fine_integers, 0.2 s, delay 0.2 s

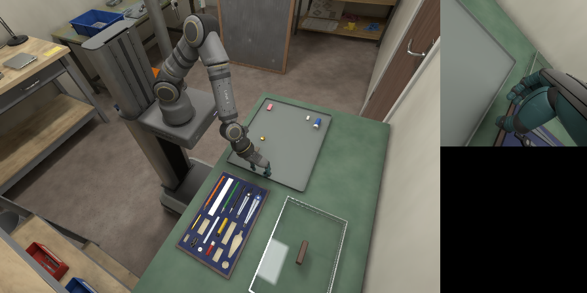R 472 -71 58, 0 0 -100, 100 -6 0, 29, tips 13 17 104, 17 57 105, 4 59 105. Base. Camera 628 -493 799, -37 49 -79, 87 49 -11
47200,-7063,5789,22829,21550,-76,2899,1262,1660,10437,1735,5742,10484,355,5896,10476,0,0,0

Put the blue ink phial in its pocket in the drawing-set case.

49979,4311,5736,22716,21647,-64,2076,1269,2450,10308,1736,5515,10403,355,5719,10417,7,-11,-1
